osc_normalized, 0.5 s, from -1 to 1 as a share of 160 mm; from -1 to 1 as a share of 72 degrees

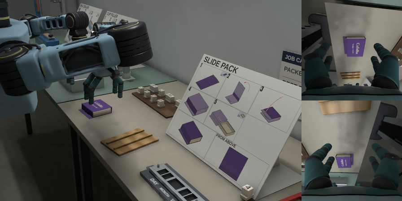R 345 -4 908, -4 14 -99, -99 -17 1, 92, tips 19 -54 131, 19 55 131, -19 54 131, -19 -54 132. L 337 213 908, 3 -11 -99, 99 16 1, 102, tips 19 59 131, 19 -59 131, -19 -59 131, -19 60 131. Base. Camera 25 -1088 1337, 39 84 -37, 91 -42 0

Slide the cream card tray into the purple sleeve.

[0.001, 0.001, 0.001, 0.000, 0.000, 0.000, -0.67, 0.000, 0.000, 0.000, 0.000, 0.000, 0.000, 0.000, 0.000, 0.000, 0.000, 0.000, 0.000, 0.000, 0.006, -0.001, 0.000, 0.000, 0.000, -0.83, 0.000, 0.000, 0.000, 0.000, 0.000, 0.000, 0.000, 0.000, 0.000, 0.000, 0.000, 0.000, 0.000, 0.000, 0.000]
